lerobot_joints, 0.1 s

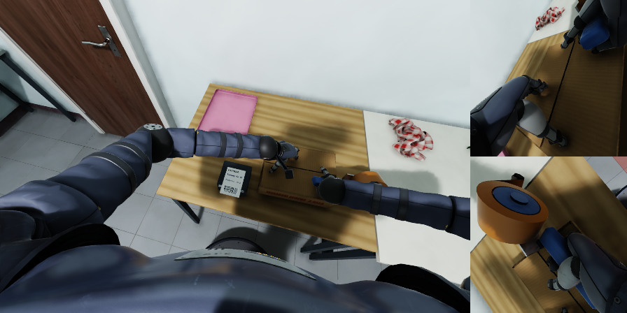R joints 47 56 -98 115 13 -77 -104, 447 -312 113, 90 -14 -42, -44 -35 -83, 0, tips -8 19 123, 19 32 84, 6 29 78, -8 24 74, -19 27 72. L joints 57 5 -97 76 35 -39 38, 485 -144 92, 2 -3 -100, -61 79 -4, 96, tips 15 13 123, 21 -107 124, 4 -107 125, -13 -107 121, -28 -104 102. Torso joints 843. Base. Head 7 60. Camera 116 8 757, 50 6 -87, 12 -99 0
{"right_j1.pos": 47.4, "right_j2.pos": 56.0, "right_j3.pos": -98.0, "right_j4.pos": 114.6, "right_j5.pos": 13.4, "right_j6.pos": -76.9, "right_j7.pos": -104.4, "right_grip.pos": 0, "right_thumb_x.pos": -8.4, "right_thumb_y.pos": 19.4, "right_thumb_z.pos": 122.5, "right_index_x.pos": 19.5, "right_index_y.pos": 31.8, "right_index_z.pos": 84.2, "right_middle_x.pos": 5.6, "right_middle_y.pos": 29.1, "right_middle_z.pos": 77.9, "right_ring_x.pos": -8.2, "right_ring_y.pos": 23.9, "right_ring_z.pos": 74.0, "right_little_x.pos": -18.9, "right_little_y.pos": 27.4, "right_little_z.pos": 72.4, "left_j1.pos": 56.6, "left_j2.pos": 5.5, "left_j3.pos": -96.6, "left_j4.pos": 75.6, "left_j5.pos": 35.0, "left_j6.pos": -39.5, "left_j7.pos": 38.2, "left_grip.pos": 100, "left_thumb_x.pos": 14.6, "left_thumb_y.pos": 12.6, "left_thumb_z.pos": 122.8, "left_index_x.pos": 20.7, "left_index_y.pos": -106.7, "left_index_z.pos": 123.8, "left_middle_x.pos": 3.8, "left_middle_y.pos": -106.7, "left_middle_z.pos": 125.0, "left_ring_x.pos": -12.8, "left_ring_y.pos": -106.9, "left_ring_z.pos": 121.4, "left_little_x.pos": -28.2, "left_little_y.pos": -104.4, "left_little_z.pos": 102.1, "t1.pos": 843.0, "forward.pos": 0.0, "left.pos": 0.0, "turn_left.pos": 0.0, "pan.pos": 6.9, "tilt.pos": 60.1}

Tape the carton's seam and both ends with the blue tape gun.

{"right_j1.pos": 47.6, "right_j2.pos": 55.7, "right_j3.pos": -98.1, "right_j4.pos": 114.6, "right_j5.pos": 13.7, "right_j6.pos": -77.7, "right_j7.pos": -104.8, "right_grip.pos": 0, "right_thumb_x.pos": -9.2, "right_thumb_y.pos": 24.2, "right_thumb_z.pos": 122.2, "right_index_x.pos": 18.9, "right_index_y.pos": 30.9, "right_index_z.pos": 82.0, "right_middle_x.pos": 5.7, "right_middle_y.pos": 28.3, "right_middle_z.pos": 71.7, "right_ring_x.pos": -8.2, "right_ring_y.pos": 22.5, "right_ring_z.pos": 66.1, "right_little_x.pos": -16.8, "right_little_y.pos": 27.8, "right_little_z.pos": 69.9, "left_j1.pos": 56.3, "left_j2.pos": 5.3, "left_j3.pos": -96.7, "left_j4.pos": 75.0, "left_j5.pos": 35.0, "left_j6.pos": -39.3, "left_j7.pos": 38.3, "left_grip.pos": 100, "left_thumb_x.pos": 18.8, "left_thumb_y.pos": 11.9, "left_thumb_z.pos": 123.3, "left_index_x.pos": 20.8, "left_index_y.pos": -105.8, "left_index_z.pos": 123.8, "left_middle_x.pos": 4.6, "left_middle_y.pos": -105.7, "left_middle_z.pos": 125.8, "left_ring_x.pos": -12.8, "left_ring_y.pos": -106.8, "left_ring_z.pos": 121.4, "left_little_x.pos": -28.4, "left_little_y.pos": -104.4, "left_little_z.pos": 101.9, "t1.pos": 842.8, "forward.pos": 0.0, "left.pos": 0.0, "turn_left.pos": 0.0, "pan.pos": 6.9, "tilt.pos": 60.1}
